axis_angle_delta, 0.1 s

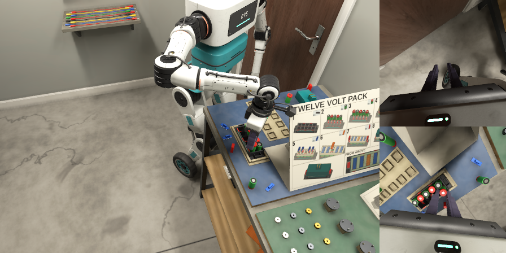R 471 -362 936, 0 0 -100, 20 -98 0, 21. L 110 331 369, 0 0 -100, 57 -82 0, 30. Base. Camera 689 -947 1672, -45 50 -74, 74 67 0

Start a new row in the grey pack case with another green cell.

right position: 0.0 0.0 -0.5; gripper: 0.0
